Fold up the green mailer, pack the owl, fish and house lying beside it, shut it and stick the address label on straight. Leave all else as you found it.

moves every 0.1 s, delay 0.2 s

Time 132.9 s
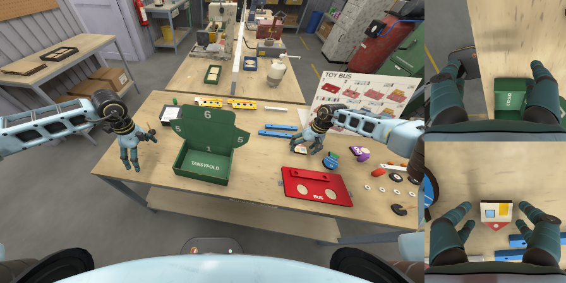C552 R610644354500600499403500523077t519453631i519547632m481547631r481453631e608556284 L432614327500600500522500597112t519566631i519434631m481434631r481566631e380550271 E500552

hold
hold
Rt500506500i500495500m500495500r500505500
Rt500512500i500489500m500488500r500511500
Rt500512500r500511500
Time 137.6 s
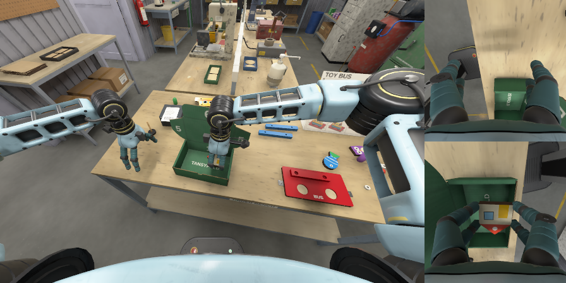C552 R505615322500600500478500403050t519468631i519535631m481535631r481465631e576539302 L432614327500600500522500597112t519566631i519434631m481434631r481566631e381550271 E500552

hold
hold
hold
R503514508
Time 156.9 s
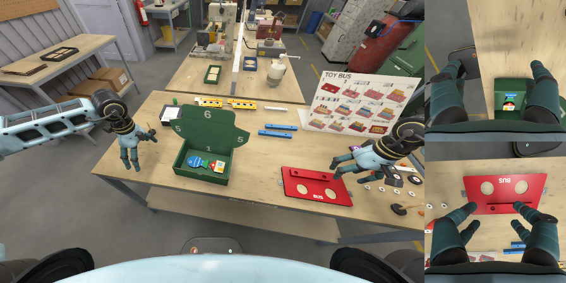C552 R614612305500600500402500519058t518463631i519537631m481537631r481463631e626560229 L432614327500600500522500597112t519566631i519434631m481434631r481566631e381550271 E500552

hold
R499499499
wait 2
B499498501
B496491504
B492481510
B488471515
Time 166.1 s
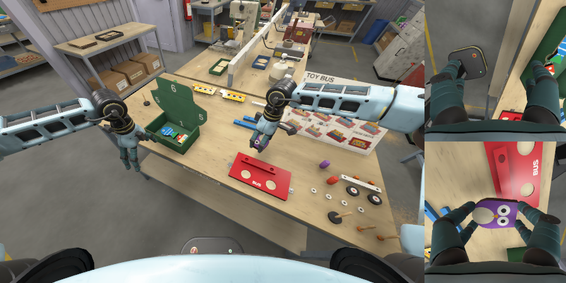C552 R542614340501600500444501417066t519461631i519543631m481542631r481460631e596540293 L432614327500600500522500597112t519566631i519434631m481434631r481566631e381550271 E500552

R426496476500468501500i501478498m501478498r501520498
R431496477499470501500i501478498m501478498r501520498
R445497480499476501500i501479498m501479498r501520497
R461498486500482501500i501479498m501479498r501520497
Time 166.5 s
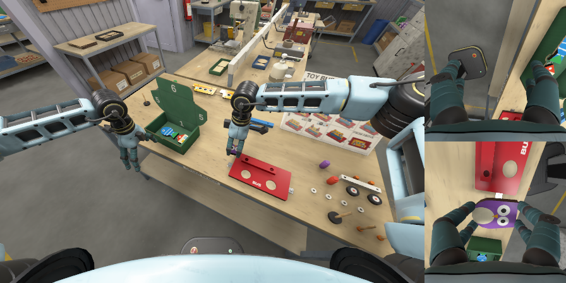C552 R519613334501600500476501403066t519460631i519542631m481542631r481460631e584538299 L432614327500600500522500597112t519566631i519434631m481434631r481566631e381550271 E500552

R479499491i501479498m501479498r501520497
Ri501479498m501478498r501520497
R498499498500499501500i501479498m501478498r501520497
Ri501479498m501478498r501520497
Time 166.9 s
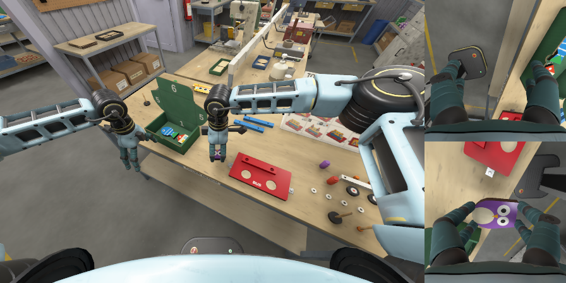C552 R503612329501600500500500400066t519460631i519542631m481542631r481460631e573539303 L432614327500600500522500597112t519566631i519434631m481434631r481566631e381550271 E500552

Ri501479498m501478498r501520497
R501500499i501479498m501478498r501520497
Ri501479498m501478498r501520497
R503500499i501479498m501478498r501520497
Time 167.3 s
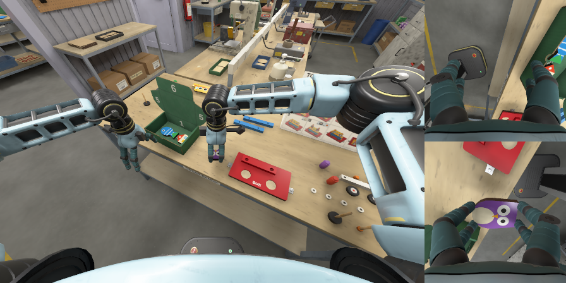C552 R502612329500600500501500400066t519460631i519542631m481542631r481460631e572539303 L432614327500600500522500597112t519566631i519434631m481434631r481566631e381550271 E500552

R503500499i501479498m501478498r501520497
R503500499i502479498m502478498r501520497
Ri502479498m502478498r502520497
R501500499i502479498m502478498r502520497
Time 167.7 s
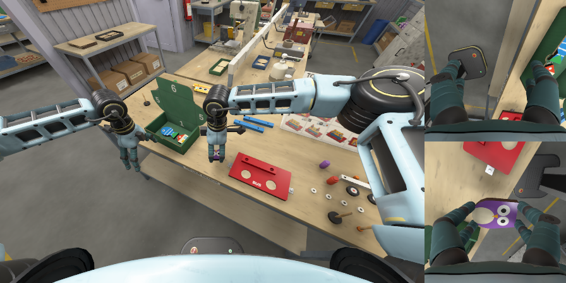C552 R503612329500600500501500400066t519460631i519542631m481542631r481460631e573539303 L432614327500600500522500597112t519566631i519434631m481434631r481566631e381550271 E500552

Ri502479498m502478498r502520497
Ri502479498m502478498r502520497
Ri502479498m502478498r502520497 B500501499
Ri502479498m502478498r502520497 B501505497
Ri502479498m502478498r502520497 B503512493
Ri502479498m502478498r502520497 B505520488
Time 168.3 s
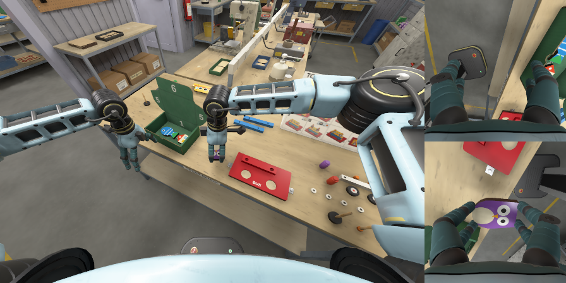C552 R503612329500600500501500400066t519460631i519542631m481542631r481460631e572539303 L432614327500600500522500597112t519566631i519434631m481434631r481566631e380550271 E500552

Ri502479498m502478498r502520497 B507528483
Ri502479498m502478498r502520497 B508535480
Ri502479498m502478498r502520497 B510541476
Ri502479498m502478498r502520497 B511546472
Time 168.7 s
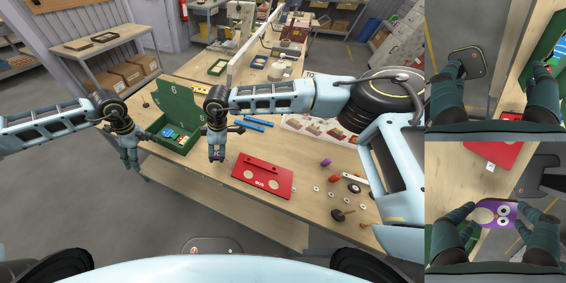C552 R503612329500600500501500400066t519460631i519542631m481542631r481460631e570539303 L432614327500600500522500597112t519566631i519434631m481434631r481566631e378550272 E500552

Ri502479498m502478498r502520497 B513551469
Ri502479498m502478498r502520497 B514555467
Ri502479498m502478498r502520497 B515559464
Ri502479498m502478498r502520497 B516562462
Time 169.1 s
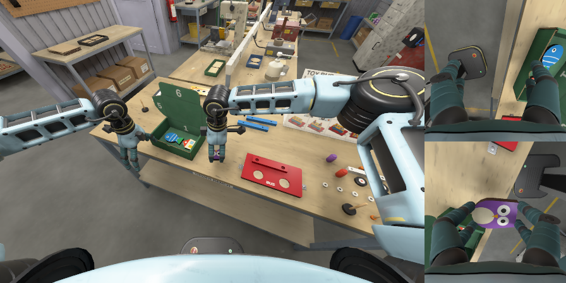C552 R503612329500600500501500400066t519460631i519542631m481542631r481460631e570539303 L432614327500600500522500597112t519566631i519434631m481434631r481566631e378550273 E500552

Ri502479498m502478498r502520497 B516565461
Ri502479498m502478498r502520497 B517566461
Ri502479498m502478498r502520497 B517566460
Ri502479498m502478498r502520497 B517565460
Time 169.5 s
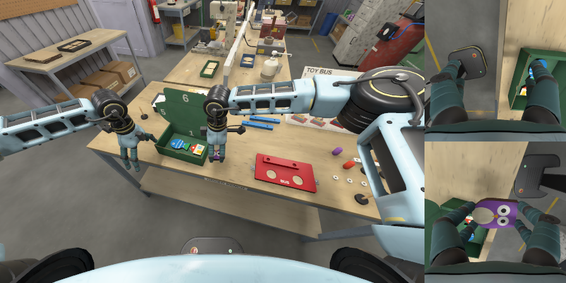C552 R503612329500600500501500400066t519460631i519542631m481542631r481460631e570539303 L432614327500600500522500597112t519566631i519434631m481434631r481566631e378550273 E500552

Ri502479498m502478498r502520497 B516564461
Ri502479498m502478498r502520497 B516562463
Ri502479498m502478498r502520497 B515559464
Ri502479498m502478498r502520497 B514555466
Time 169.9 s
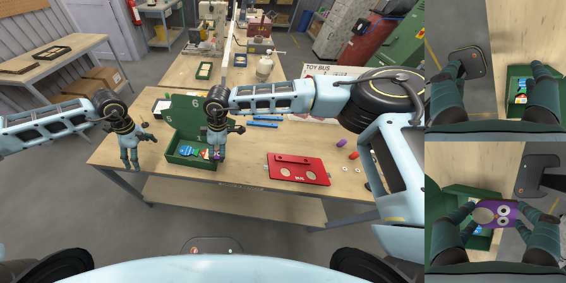C552 R503612329500600500501500400066t519460631i519542631m481542631r481460631e573539303 L432614327500600500522500597112t519566631i519434631m481434631r481566631e381550271 E500552

Ri502479498m502478498r502520497 B513550469
Ri502479498m502478498r502520497 B511545473
Ri502479498m502478498r502520497 B509539477
Ri502479498m502478498r502520497 B508533480
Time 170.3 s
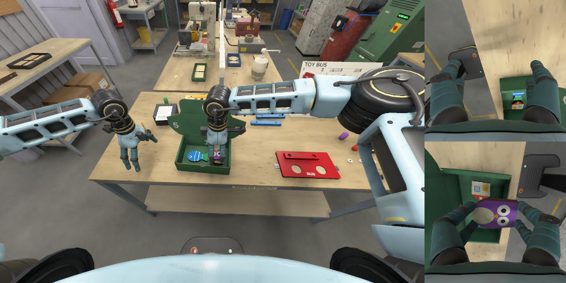C552 R503612329500600500501500400066t519460631i519542631m481542631r481460631e572539303 L433614327500600500522500597112t519566631i519434631m481434631r481566631e380550272 E500552

Ri502479498m502478498r502520497 B506527484
Ri502479498m502478498r502520497 B504520488
Ri502479498m502478498r502520497 B503512493
Ri502479498m502478498r502520497
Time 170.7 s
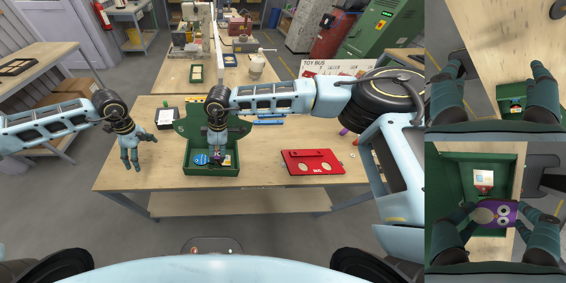C552 R503612329500600500501500400066t519460631i519542631m481542631r481460631e573539303 L433614327500600500522500597112t519566631i519434631m481434631r481566631e381550271 E500552

Ri502479498m502478498r502520497
Ri502478498m502478498r502520497
Ri502478498m502478498r502520497
Ri502479498m502478498r502520497
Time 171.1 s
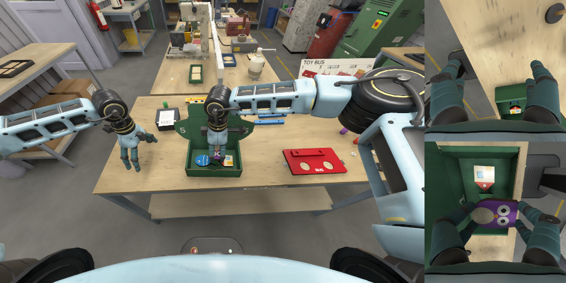C552 R503612329500600500501500400066t519460631i519542631m481542631r481460631e574539303 L433614327500600500522500597112t519566631i519434631m481434631r481566631e381550271 E500552

Ri502479498m502478498r502520497
Ri502479498m502478498r502520497
Ri502478498m502478498r502520497
Ri502478498m502478498r502520497
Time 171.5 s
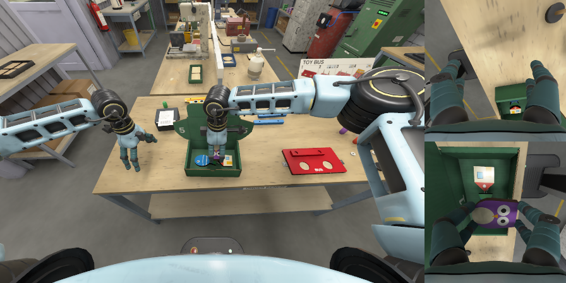C552 R503612329500600500501500400066t519460631i519542631m481542631r481460631e573539303 L432614327500600500522500597112t519566631i519434631m481434631r481566631e381550271 E500552

Ri502479498m502478498r502520497
Ri502479498m502478498r502520497
Ri502479498m502478498r502520497
Ri503478498m503478498r502520497
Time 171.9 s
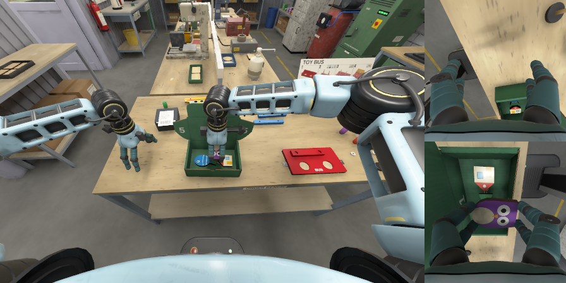C552 R503612329500600500501500400066t519460631i519542631m481542631r481460631e573539303 L432614327500600500522500597112t519566631i519434631m481434631r481566631e381550271 E500552

Ri503478498m503478498r503520497
Ri503479498m503478498r503520497
Ri503479498m503478498r503520497
Ri503479498m503478498r503520497
Ri503478498m503478498r503520497
R502508504i503478498m503478498r503520497
R504522512500501500500i503478498m503478498r503520497
R505540518i503479498m503478498r503520497
R505555519i503479498m503478498r503520497
R504558515i503479498m503478498r503520497
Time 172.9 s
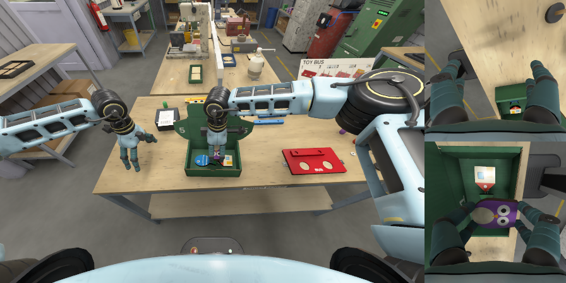C552 R503617332500600500500500400066t519460631i519542631m481542631r481460631e571543304 L432614327500600500522500597112t519566631i519434631m481434631r481566631e381550271 E500552

R503553509i503478498m503478498r503520497
R502539504501501501500i503478498m503478498r503520497
R501525500i503479498m503478498r503520497
R501513499i503479498m503478498r503520497
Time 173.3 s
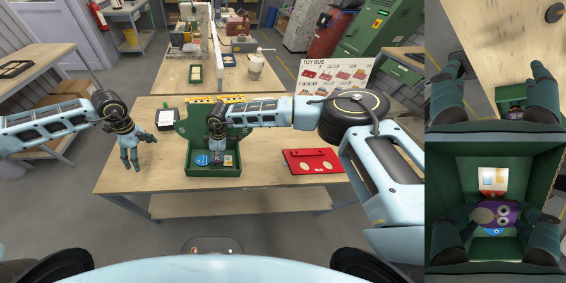C552 R504634336501600499500499400066t519460631i519542631m481542631r481460631e568551305 L432614327500600500522500597112t519566631i519434631m481434631r481566631e381550270 E500552

Ri503478498m503478498r503520497
Ri503478498m503478498r503520497
Ri503478498m503478498r503520497
Ri503478498m503478498r503520497
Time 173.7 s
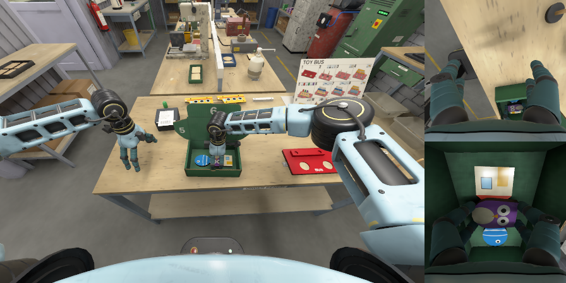C552 R504641337500600500499500400066t519460631i519542631m481542631r481460631e567555305 L432614327500600500522500597112t519566631i519434631m481434631r481566631e381550271 E500552

Ri503478498m503478498r503520497
Rt499507499i502489499m502489499r501510499
Rt500499500i500499500m500499500r500499500
Rt500498500i500502500m500502500r500498500
Rt500496500i500504500m500504500r500496500
Ri500504500m500504500
hold
Rt500498500i500499500m500499500r500498500
Ri500499500m500499500r500498500
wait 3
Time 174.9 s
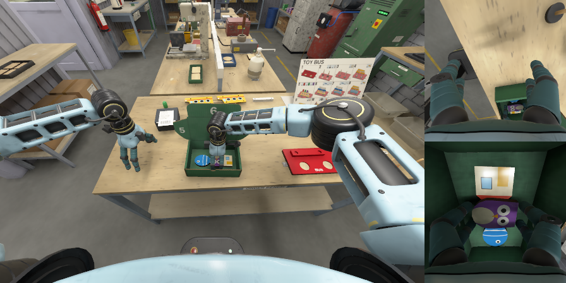C552 R504641337500600500499500400075t519455631i519546631m481546631r481454631e567555305 L432614327500600500522500597112t519566631i519434631m481434631r481566631e381550271 E500552

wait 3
R501492499
R501478499
R501461497
R501448493
R501447490
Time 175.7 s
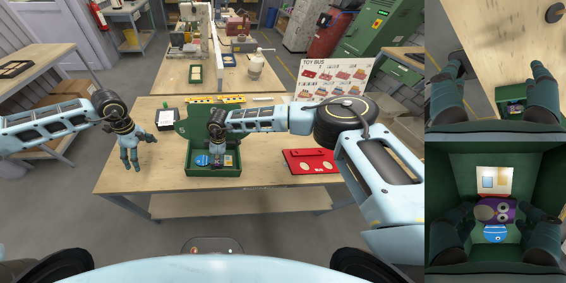C552 R504635337500600500499500400075t519455631i519546631m481546631r481454631e569552305 L432614327500600500522500597112t519566631i519434631m481434631r481566631e381550270 E500552

R501455488
R501470490
R501484494
hold
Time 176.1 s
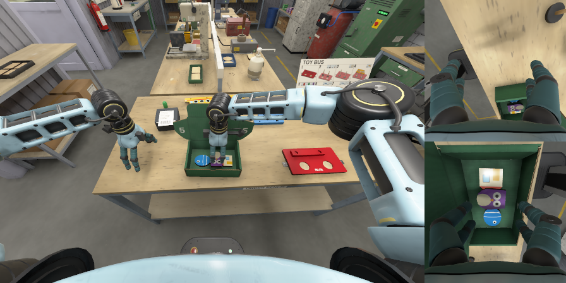C552 R504619334500600500499500400075t519455631i519546631m481546631r481454631e573544304 L432614327500600500522500597112t519566631i519434631m481434631r481566631e381550271 E500552

hold
hold
hold
R501497499e498495500 L501497499
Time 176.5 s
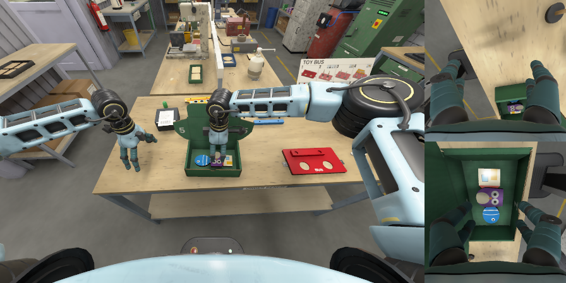C552 R504617333500600500499500400075t519455631i519546631m481546631r481454631e573543304 L432614327500600500522500597112t519566631i519434631m481434631r481566631e381550271 E500552

R501491499e497488500 L501490499e501491501
R501482499e498482500 L501481499e501484501
R501474499e499478500 L501473498e501479501
R501472498e500477500 L501472498e501477501
R501475498e499478500 L501475499e500477502
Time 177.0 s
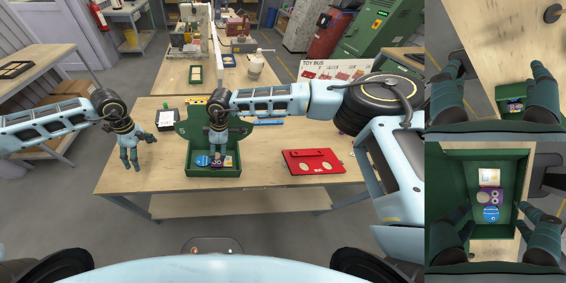C552 R504616333500600500499500400075t519455631i519546631m481546631r481454631e573540303 L432613327500600500522500597112t519566631i519434631m481434631r481566631e381548270 E500552

R501480499e499480501 L501480499e501479502
R501488499e498485501 L501487499e501483502
L501494499
R501499499
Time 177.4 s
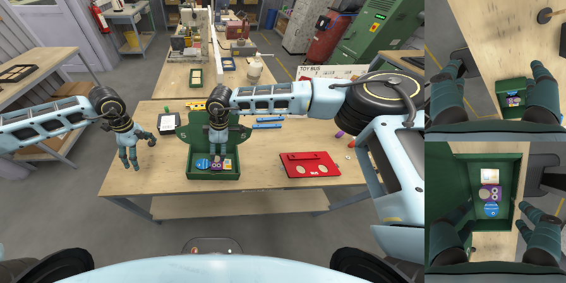C552 R504616333500600500499500400075t519455631i519546631m481546631r481454631e572541304 L432612327500600500522500597112t519566631i519434631m481434631r481566631e381549271 E500552

hold
hold
hold
R500492489t500506500i500495500m500496500r500505500 Lt500495500i500505500m500505500r500495500
R498484481501500500500m500495500 Li500506500
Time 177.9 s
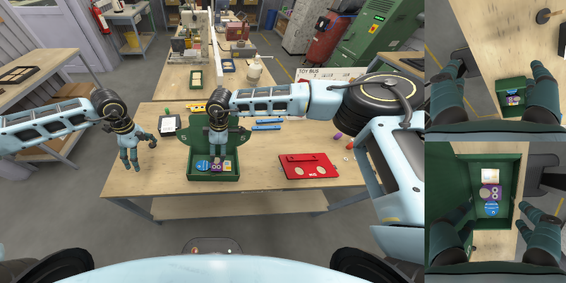C552 R504617333500600500499500400075t519455631i519546631m481546631r481454631e572542304 L432613327500600500522500597112t519566631i519434631m481434631r481566631e381549270 E500552

R497473480t500506500i500495500r500505500 Lt500495500m500505500
R496465487t500506500i500495500m500495500r500505500 Lt500495500i500505500m500505500r500496500
R496458501t500505500i500495500m500495500r500505500 Lt500495500i500505500m500505500r500496500
R496453514t500505500i500495500m500495500r500505500 L503500499500500499500t500496500i500505500m500505500r500496500
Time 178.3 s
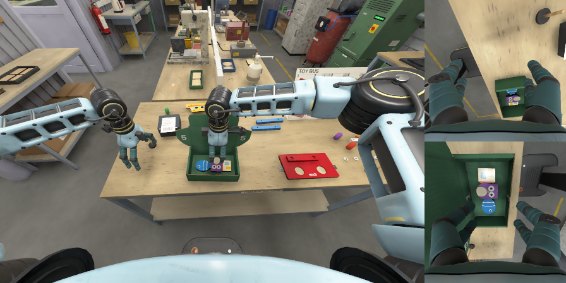C552 R503613329500600501499501400066t519460631i519542631m481542631r481458631e574539303 L432613327500600500522500597106t519561631i519439631m481439631r481562631e381549270 E500552

R496451523t500505500i500495500m500495500r500505500 L511503499499498492500t500496500i500505500m500504500r500496500
R496451527t500505500i500495500m500495500r500505500 L522507498498496484500t500496500i500505500m500504500r500496500
R497455530t500505500i500495500m500495500r500505500 L533512496497494474500t500496500i500505500m500504500r500496500
R498462533501500500500t500505500i500495500m500495500r500505500 L542515495496493468500t500496500i500505500m500504500r500496500
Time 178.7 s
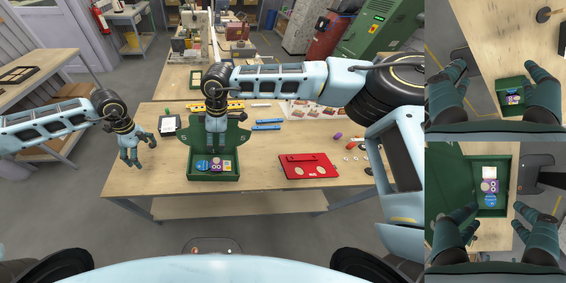C552 R501595333500600501499501400053t519467631i519536631m481536631r481464631e571532302 L434614327505600499521499598093t519555631i519445631m481445631r481556632e381550270 E500552

R499474539t500505500i500495500m500495500r500505500 L547517495496492464500t500496500i500505500m500504500r500496500
R500485542t500504500i500495500m500495500r500505500 L549518496496491462500t500496500i500505500m500504500r500496500
R501495537t500505500i500495500m500495500r500505500 L549520496496491463500t500496500i500505500m500504500r500496500
R502499528t500504500i500495500m500495500r500505500 L548521497496491466500t500496500i500505500m500504500r500496500
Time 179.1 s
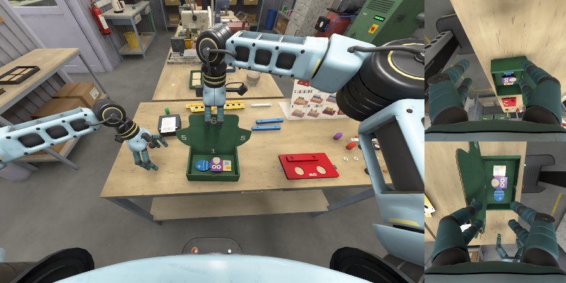C552 R500583344500600501499501400043t519472631i519531631m481532631r481469631e565530302 L447619326536593497514498599084t519550631i519450631m481449631r481553632e380554269 E500552

R502500515t500504500i500495500m500495500r500505500 L545522496497493473500t500496500i500505500m500504500r500496500
Rt500504500i500495500m500494500r500505500 L541522496498495480500t500496500i500505500m500504500r500496500
Rt500504500i500495500m500494500r500505500 L533519497t500495500i500505500m500504500r500496500
Rt500504500i500495500m500494500r500505500 L524515497500498495500t500495500i500505500m500504500r500496500
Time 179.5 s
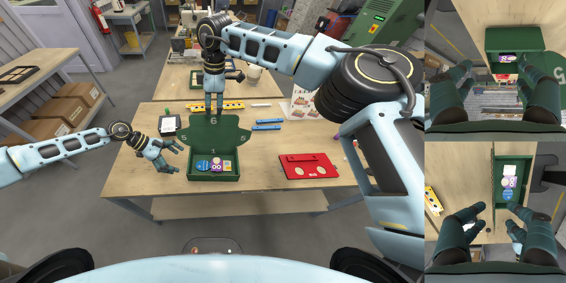C552 R501582355500600500499500400031t519478631i519525631m481525631r481475631e557532303 L466626325572569498503500600072t519545631i519456631m481454631r481548631e382564270 E500552

Rt500504500i500495500m500494500r500505500 L514509498t500495500i500505500m500505500r500496500
Rt500504500i500495500m500494500r500505500 Lt500495500i500505500m500505500r500496500
Rt500504500i500495500m500494500r500505500 Lt500495500i500505500m500505500r500496500
Rt500504500i500495500m500494500r500505500 Lt500495500i500505500m500505500r500496500
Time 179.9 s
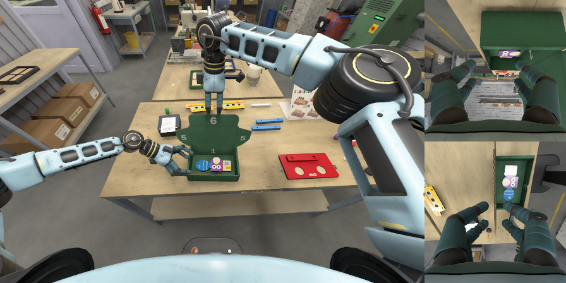C552 R500582355500600501499501400020t519483631i519519631m481518631r481481631e557532303 L473631325577564499501500600061t519539631i519462631m481458631r481543631e384567272 E500552

Rt500504500i500495500m500494500r500505500 Lt500495500i500505500m500505500r500496500
Rt500504500i500495500m500494500r500505500 Lt500495500i500505500m500505500r500496500
Rt500504500i500495500m500494500r500505500 Lt500495500i500505500m500505500r500496500
Rt500504500i500495500m500494500r500505500 Lt500495500i500505500m500505500r500495500
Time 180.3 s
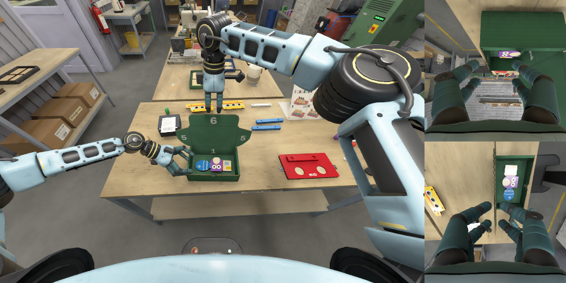C552 R500582355500600501499501400011t519487631i519515631m481512631r481486631e557532303 L474632325577564499501500600051t519534631i519467631m481463631r481540631e384567272 E500552

Rt500504500i500495500m500495500r500505500 Lt500495500i500505500m500505500r500495500
Rt500504500i500495500r500505500 Lt500495500i500505500m500505500r500495500
Rt500501500i500498499m500497499r500502499 Lt500494500i500505500m500505500r500495500
Rt500507496i500488494m500486493r500513493 Lt500494500i500505500m500506500r500495500
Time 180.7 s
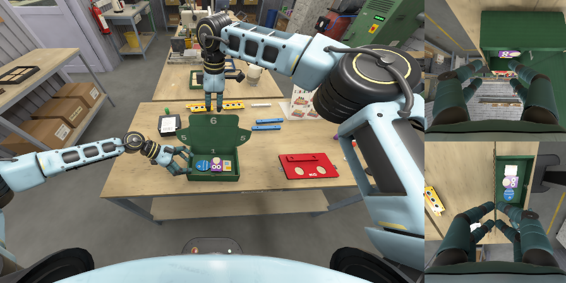C552 R500582355500600501499501400000t519493631i519508631m481506632r481492631e557532303 L474632325577564499501500600038t519527631i519473631m481469631r481534631e384567272 E500552

Rt500517491i500474484m500473483r500527484 Lt500494500i500505500m500506500r500494500
Rt500519489i500471481m500470479r500530480 Lt500494500i500505500m500506500r500494500
Rt500512494i500480489m500479487r500521488 Lt500494500i500505500m500506500r500494500
Rt500505498i500490495m500489494r500511495 Lt500494500i500505500m500506500r500494500
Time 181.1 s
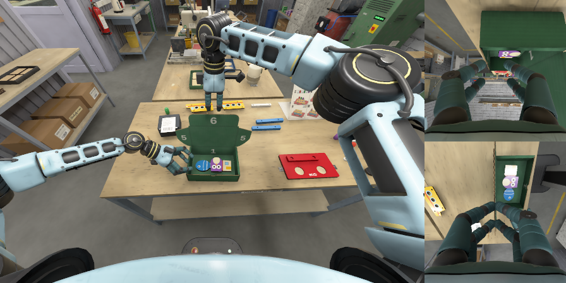C552 R500582355500600501499501400000t519495630i519506630m481504631r481494631e557532303 L474631325577564499501500600025t519520631i519478631m481475631r481528632e384567272 E500552

Rt500499500i500498499m500497498r500503498 Lt500494500i500505500m500506500r500494500
Ri500498499r500502498 Lt500494500i500505500m500506500r500494500
Ri500498499 Lt500494500i500505500m500506500r500494500
Rm500496498 Lt500494500i500505500m500506500r500494500
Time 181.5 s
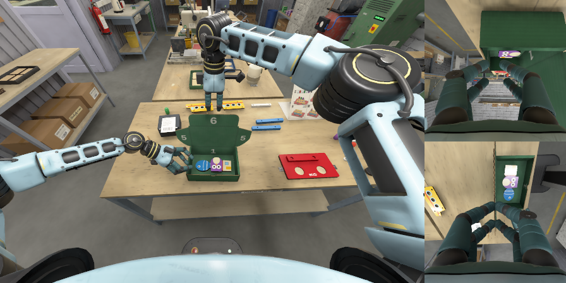C552 R500582355500600501499501400000t519494630i519506630m481505631r481493631e557532303 L474632325577564499501500600012t519512631i519484631m481482631r481522632e384567272 E500552

Lt500495500i500505500m500506500r500494500
Rm500497498 Li500505500m500506500r500494500
Li500505500m500506500r500494500
Li500505500m500506500r500494500
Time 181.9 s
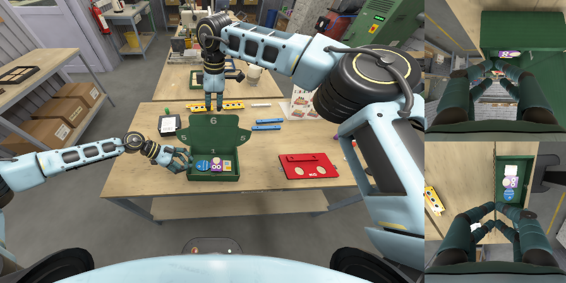C552 R500582355500600501499501400000t519493630i519507630m481505631r481492630e557532303 L474631325577564499501500600001t519506631i519489631m481488631r481516632e384567272 E500552

Li500505500r500494500
Lr500494499
Lt500496498i500506497m500505498r500495498
hold
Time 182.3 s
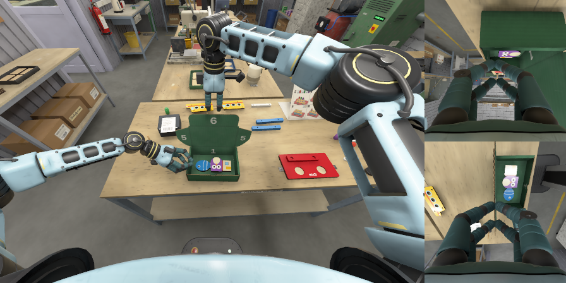C552 R500582355500600501499501400000t519493630i519507630m481505630r481492630e557532303 L474631325577564499501500600000t519506632i519492632m481494632r481509632e384567272 E500552

hold
Lt500495498i500507497m500506497r500495497
Ri500497499
Rt500502500 L502499499t500496498i500506497
Lr500495498
Rt500502499 Lm500505498
Rt500502499 L502499499t500497498
Lr500495498e502498503
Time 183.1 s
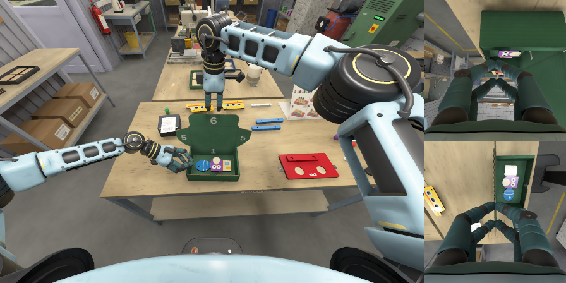C552 R500582355500600501499501400000t519493631i519507631m481505630r481492630e557532303 L474631325577564499501500600000t519505631i519493631m481495631r481508631e384567272 E500552

Lm500504498
R502501498 L501500499i500505498r500496498
R501509499i500496498 L501506499t500497499
R501517499499500500500 L500513499
R501518500 L500516499
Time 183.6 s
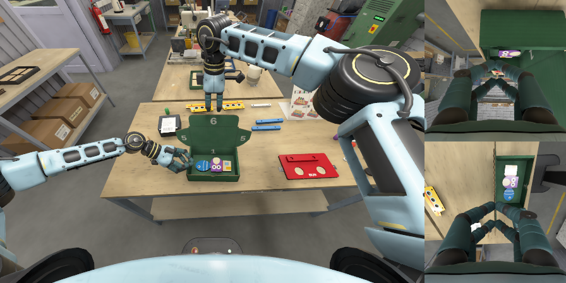C552 R500583355500600501499501400000t519493630i519507631m481505630r481492630e557532303 L474632325577564499501500600000t519505631i519493631m481495631r481508631e384567273 E500552

R501514498r500503499 L501515499
R501507490 L501511499t500497499
R501503480 L501507498i500504498
R501502475501499500500 Lt500488493i500519489m500518489r500481490
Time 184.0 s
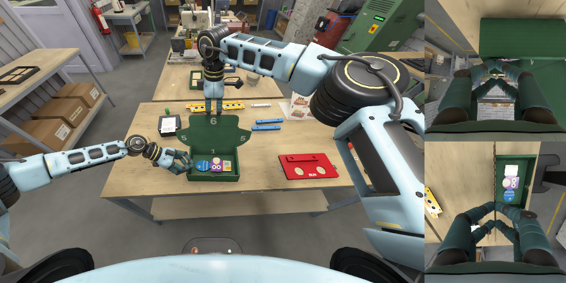C552 R500588356500600500499500400000t519493630i519506630m481505630r481492630e557535303 L474637325577564499501500600000t518506631i519493631m481495631r481508631e385569273 E500552

R501503477503500500500t500504498i500493497m500494497r500506497 Lt500478486i500532477m500531477r500468478
R501504484506500500500t500505498m500493497 Lt500473481i500537470m500537469r500462470
R500504490510500500500r500507497 Li500537470
R500506494512500500500m500493498r500507498 L499505500
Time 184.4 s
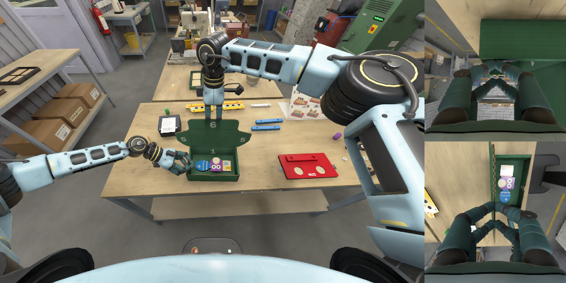C552 R500589348500600503499503400000t519494630i519506630m481504630r481494630e564533304 L474637325577564499501500600000t518504630i519495630m481497630r481506630e385570274 E500552

R500509496513500500500
R501513495513500500500i500494498m500492498
R501518494511500500500m500492497 Lt501473483i500538471
R501524489r500507497
